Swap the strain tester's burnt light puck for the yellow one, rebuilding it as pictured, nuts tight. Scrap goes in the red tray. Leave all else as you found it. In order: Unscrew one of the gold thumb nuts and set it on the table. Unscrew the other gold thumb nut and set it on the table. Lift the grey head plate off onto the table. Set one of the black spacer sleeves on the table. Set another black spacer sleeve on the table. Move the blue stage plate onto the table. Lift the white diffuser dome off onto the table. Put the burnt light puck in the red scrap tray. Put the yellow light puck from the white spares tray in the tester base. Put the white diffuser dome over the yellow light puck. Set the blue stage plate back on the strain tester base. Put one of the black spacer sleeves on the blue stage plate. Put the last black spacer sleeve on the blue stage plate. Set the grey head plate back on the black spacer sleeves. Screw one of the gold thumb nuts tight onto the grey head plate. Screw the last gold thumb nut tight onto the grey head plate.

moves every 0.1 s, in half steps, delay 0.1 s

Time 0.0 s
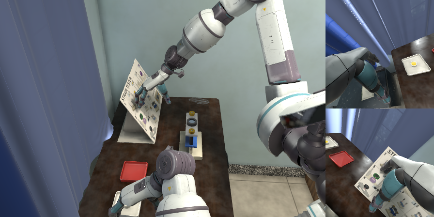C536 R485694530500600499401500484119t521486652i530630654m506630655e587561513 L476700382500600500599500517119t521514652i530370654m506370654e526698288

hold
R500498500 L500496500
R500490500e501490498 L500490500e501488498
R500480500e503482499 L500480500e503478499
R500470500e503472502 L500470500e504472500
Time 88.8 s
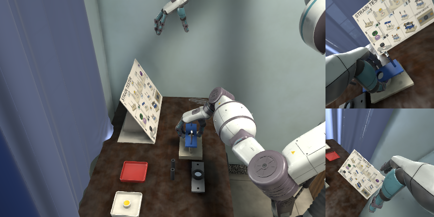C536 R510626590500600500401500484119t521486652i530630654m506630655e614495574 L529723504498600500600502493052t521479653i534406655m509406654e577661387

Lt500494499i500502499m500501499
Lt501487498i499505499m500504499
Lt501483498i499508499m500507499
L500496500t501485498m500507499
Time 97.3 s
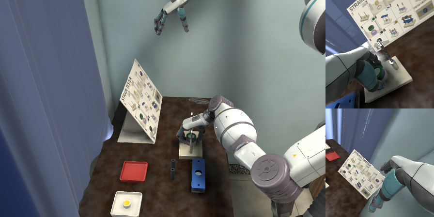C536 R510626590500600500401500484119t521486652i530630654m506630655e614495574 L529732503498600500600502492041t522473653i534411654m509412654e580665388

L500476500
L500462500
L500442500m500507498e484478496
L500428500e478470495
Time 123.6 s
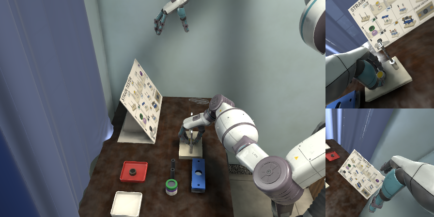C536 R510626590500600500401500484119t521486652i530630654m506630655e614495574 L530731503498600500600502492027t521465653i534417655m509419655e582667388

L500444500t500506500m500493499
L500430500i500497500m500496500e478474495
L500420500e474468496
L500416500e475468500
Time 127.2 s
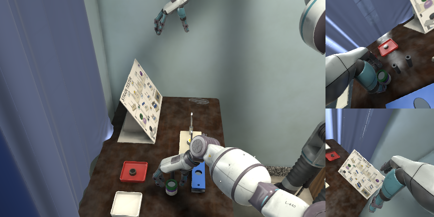C536 R510626590500600500401500484119t521486652i530630654m506630655e614495574 L504731437499600500600501491058t521481653i534403655m509402655e595655339

L500540500e506516509
L500522500t500495500i500505500m500506500e505510505
L498506501t500496500i500505500m500506500e502502501
Lt500496500i500505500m500506500
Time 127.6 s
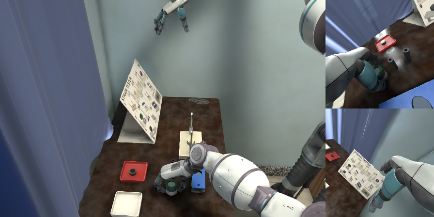C536 R510626590500600500401500484119t521486652i530630654m506630655e614495574 L504738437499600500600501491045t521474653i534409655m509409655e596658341

Lt500501500i500505500m500501499
Lt500496499i500501500m500502499
Lt501490498i500502499m500504498
Lt501484497i499504499m499507498
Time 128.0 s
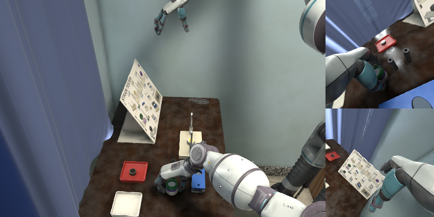C536 R510626590500600500401500484119t521486652i530630654m506630655e614495574 L504738437499600500600501491043t521474653i534411655m509411655e596658341

Li499506499
L500498500i499507499m500508498
L500482500
L501462502
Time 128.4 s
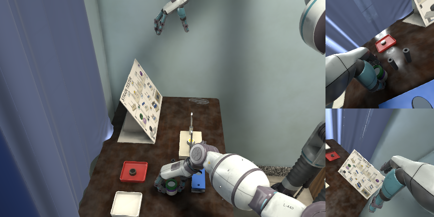C536 R510626590500600500401500484119t521486652i530630654m506630655e614495574 L504738437499600500600501491040t521472653i534411655m509412654e596658341

L504440509
L509426520e482474494
L516416539e474474503
L523416556e470480518
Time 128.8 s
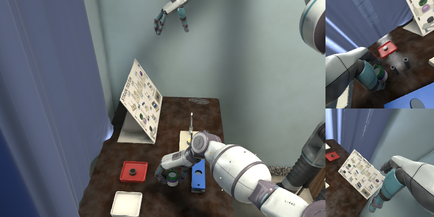C536 R510626590500600500401500484119t521486652i530630654m506630655e614495574 L505724440498600500600502492040t521472653i534411655m509412654e594654340

L529424571e467490533
L531432581e464494544
L534436584e462496551
L532438585e461496558
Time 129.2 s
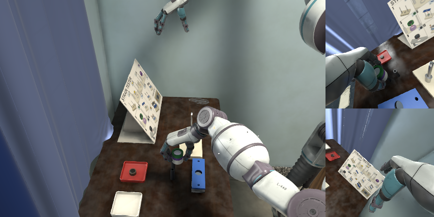C536 R510626590500600500401500484119t521486652i530630654m506630655e614495574 L511708456498600500600502492040t521472653i534411655m509412654e587652345

L533440587e461496564
L536446590e462498570
L539458593e464502577
L537468596e468504585
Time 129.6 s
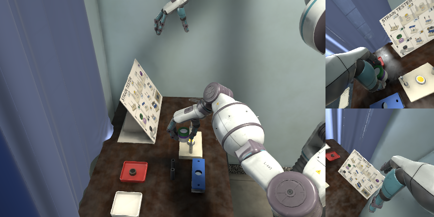C536 R510626590500600500401500484119t521486652i530630654m506630655e614495574 L518696475498600500600502492040t521472653i534411655m509412654e579651359

L538480600e474508589
L538490600e480510592
L538508589e489516584
L531526573e499520566
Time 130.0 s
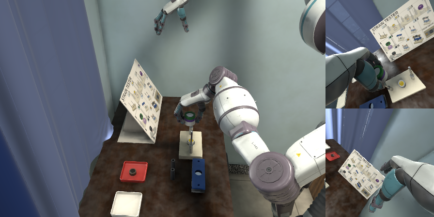C536 R510626590500600500401500484119t521486652i530630654m506630655e614495574 L526692496499600500600501492040t521472653i534411655m509412654e573653378

L517554541e510526537
L505572513e518528512
L499582498e522530498
L499582496e524530496
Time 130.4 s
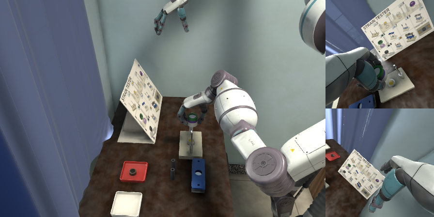C536 R510626590500600500401500484119t521486652i530630654m506630655e614495574 L530705504499600499600501492040t521472653i534411655m509412654e574658387

L499578498e522528498
L500576500e521526501
L500560500e517520502
L500540500502498501500e513514501
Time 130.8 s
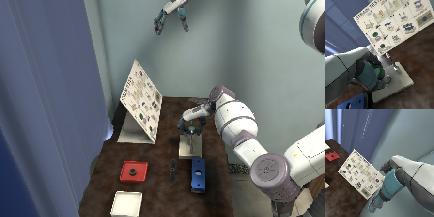C536 R510626590500600500401500484119t521486652i530630654m506630655e614495574 L529722504499600499600501491040t521472653i534411655m509412654e579664387

L500520500
L502506499500500500500
L500500500
hold
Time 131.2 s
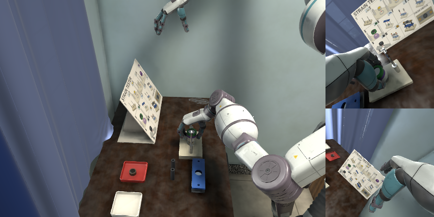C536 R510626590500600500401500484119t521486652i530630654m506630655e614495574 L529725504498600500600502492040t521472653i534411655m509412654e581666388

L500500500
hold
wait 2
L498502499499500498500
L496506499500500492500
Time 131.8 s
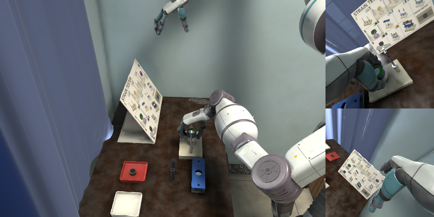C536 R510626590500600500401500484119t521486652i530630654m506630655e614495574 L529725504498600500600502492040t521472653i534411655m509412654e581666388

L493508498499500488500
L492510500499500488500
L492510500499500488500
L494510500499500488500
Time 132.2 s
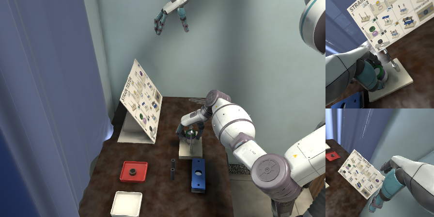C536 R510626590500600500401500484119t521486652i530630654m506630655e614495574 L528727503506600499600494492040t521472653i534411655m509412654e580665389

L496510501499500490500
L496510501500500492500
L498510501
L500510500
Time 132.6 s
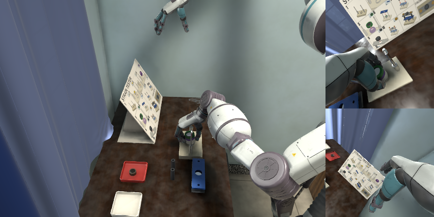C536 R510626590500600500401500484119t521486652i530630654m506630655e614495574 L528730503514599499599486492040t521472653i534411655m509412654e580665390

L504506501
L506502500501500502500
L508502500502500508500
L508504498501500512500e504502491
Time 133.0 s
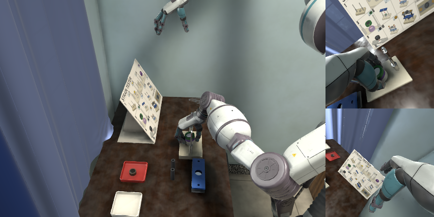C536 R510626590500600500401500484119t521486652i530630654m506630655e614495574 L528731503514599499599486492040t521472653i534411655m509412654e580666390

L508504498502500514500
L506504500502500514500
L504508499502500514500
L504508499501500512500
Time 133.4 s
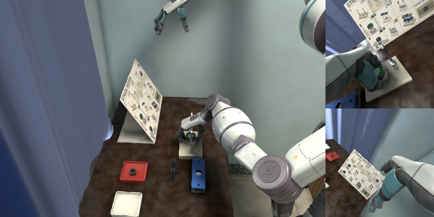C536 R510626590500600500401500484119t521486652i530630654m506630655e614495574 L529732503504600500600496492040t521472653i534411655m509412654e582667388

Lt502486497i499507498m499507498
hold
hold
hold
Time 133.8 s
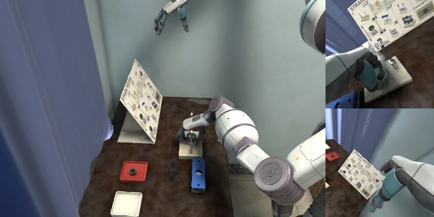C536 R510626590500600500401500484119t521486652i530630654m506630655e614495574 L529732503498600501600502492040t521472653i534411654m509412654e583668388

hold
Lt501492499i500505500m500504500
Lt500499500i500501500m500501500
L498500501t500501500i500499500m500499500
hold
Lt500501500i500499500m500499500
L500498500i500499500m500499500
L500482500t500504500i500496500m500495500
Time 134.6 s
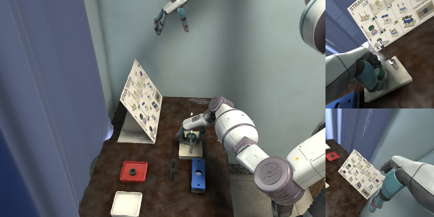C536 R510626590500600500401500484119t521486652i530630654m506630655e614495574 L529732503498600501600502492044t521474653i534410654m508411655e583668388

L500464500t500506500i500494500m500492500e487484497
L499440498t500505500m500494500e480476495
L500424500i500498500e478474495
L500416500e477472498
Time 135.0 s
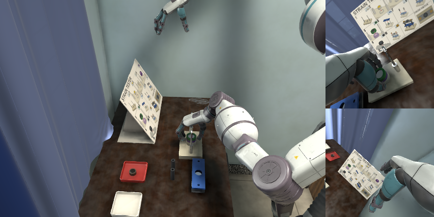C536 R510626590500600500401500484119t521486652i530630654m506630655e614495574 L529725503498600501600502492055t521479653i534404654m509404655e581665387

L500412500e475470500
L500410500e476468502
L501412498t500502500i500499500m501499500e476468502
L500416485t500505500i500495500m501496500e479468491
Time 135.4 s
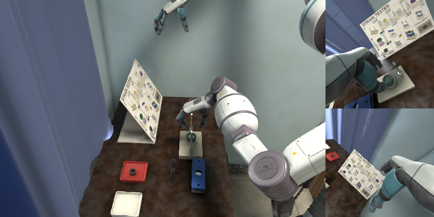C536 R510626590500600500401500484119t521486652i530630654m506630655e614495574 L529706503498600501600502492056t521480653i534404654m509403655e576659386

L502430467t500506500i500494500m500494500e485472475
L504462435e501484442
L505494406e518494411
L504518394e532500399
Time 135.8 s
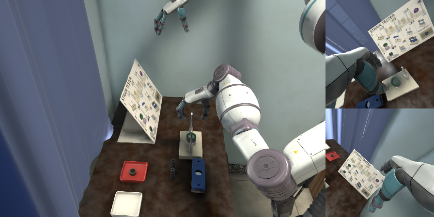C536 R510626591500600500401500484119t521486652i530630654m506630655e614495574 L530692496498600501600502492067t521485653i534399654m509398655e573654379

L504530394e540500399
L504546402e546504406
L504560412e549510417
L505572422e552514429
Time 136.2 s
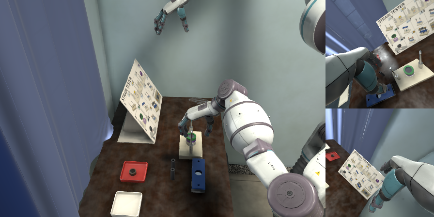C536 R510626590500600500401500484119t521486652i530630654m506630655e614495574 L531698473498600501600502492068t521486653i534398654m509397655e582654357

L503578431e550514439
L503576439e545512451
L503568448e539510459
L502550460
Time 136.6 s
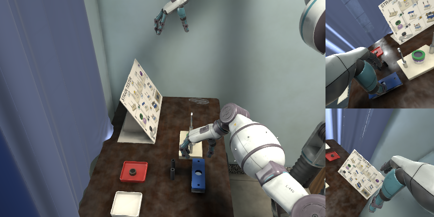C536 R510626590500600500401500484119t521486652i530630654m506630655e614495574 L532714458498600500600502492068t521486653i534398654m509397655e593657344

L502532475
L501516489
hold
hold
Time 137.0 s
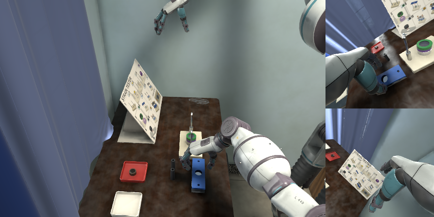C536 R510626590500600500401500484119t521486652i530630654m506630655e614495574 L533721452498600501600502492068t521486653i534398654m509397655e597658339

hold
hold
L502510499498502501500
L502522499
L502534501
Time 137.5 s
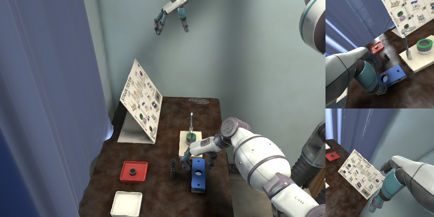C536 R510626590500600500401500484119t521486652i530630654m506630655e614495574 L533722452498600500600502491068t521486653i534398654m509397655e598658340

L501536502t500496500i500502500m500502500
L500530500t500493500i500505500m500505500
L499522498e502502501
L500512500i500505500m500505500
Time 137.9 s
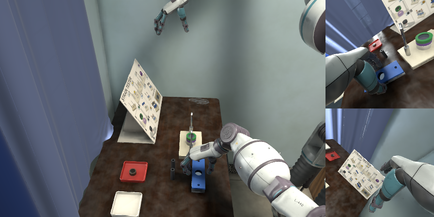C536 R510626590500600500401500484119t521486652i530630654m506630655e614495574 L533729452498600500600502491063t521483653i534400654m509399655e600661341

L500506500t500497500i500505500m500505500
Lt500497500i500505500m500505500
Lt500497500i500505500m500505500
Lt501500500i499500500m500501500
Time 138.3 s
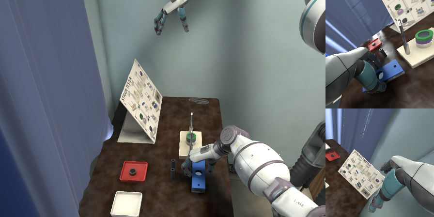C536 R510626590500600500401500484119t521486652i530630654m506630655e614495574 L533731452498600500600502491052t521479653i534406654m509406655e600661341

L500500500t501494499i500502500m500502499
Lt501487498i499504499m500505498
Lt501483497i500507499m500507498
L500496500
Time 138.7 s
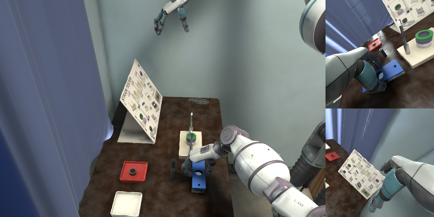C536 R510626590500600500401500484119t521486652i530630654m506630655e614495574 L533731452498600500600502491050t522477653i534407654m509407654e600661341

L500484500t501484498i499509499m500508498
L500466500i499509499m500509498
L499446504
L500428506e478474495
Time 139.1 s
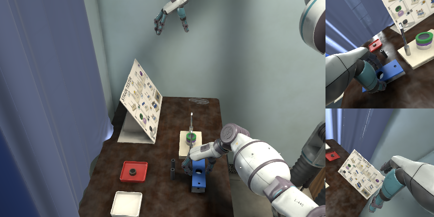C536 R510626590500600500401500484119t521486652i530630654m506630655e614495574 L533728452498600500600502491049t522477653i534407654m509407654e599660340

L497414513e469468500
L495408522e463468510
L494406534e457472524
L493410545e452476539
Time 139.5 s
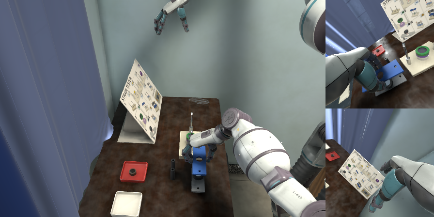C536 R510626590500600500401500484119t521486652i530630654m506630655e614495574 L532710455498600500600502491049t522477653i534408655m509408654e593655341

L490432567e448486561
L485454586e445496582
L484478599e450504595
L481492602e458506600
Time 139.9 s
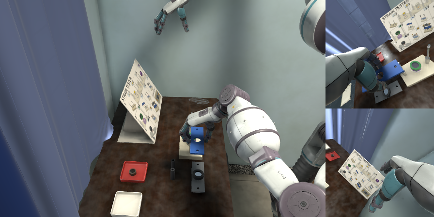C536 R510626590500600500401500484119t521486652i530630654m506630655e614495574 L530695468498600500600502491049t522477653i534408655m509408654e583651353

L481496602e464506600
L485500601e470506599
L488500590e475504589
L489498577e482500575
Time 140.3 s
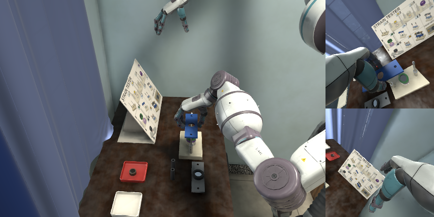C536 R510626590500600500401500484119t521486652i530630654m506630655e614495574 L526694490499600499600501491049t522477653i534408655m509408654e574653375

L490498556e489500554
L493498537e493500537
L496500517e498500517
Le499500504
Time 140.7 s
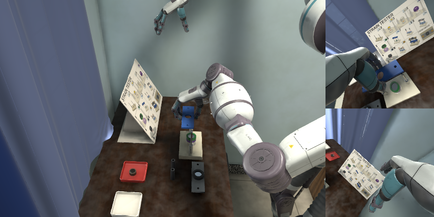C536 R510626591500600500401500484119t521486652i530630654m506630655e614495574 L524694504499600499600501491049t522477653i534408655m509408654e571653387

Lt500483497m500507499
L501502498502498499500
L500500500
L500500500500500500500
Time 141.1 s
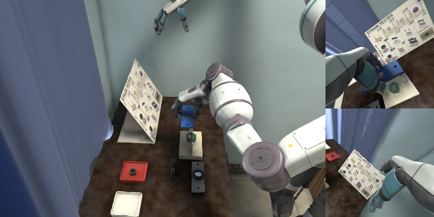C536 R510626590500600500401500484119t521486652i530630654m506630655e614495574 L524694504498600500600502492049t521477653i534408655m509407655e571653388

hold
hold
L500498500
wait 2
L504502501
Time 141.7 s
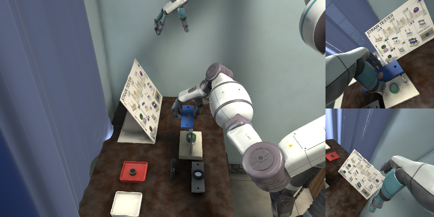C536 R510626590500600500401500484119t521486652i530630654m506630655e614495574 L524694504498600500600502492049t520477653i534408655m509407655e571653388

L508506500
L510508499
L510506499500498500500
L508506500
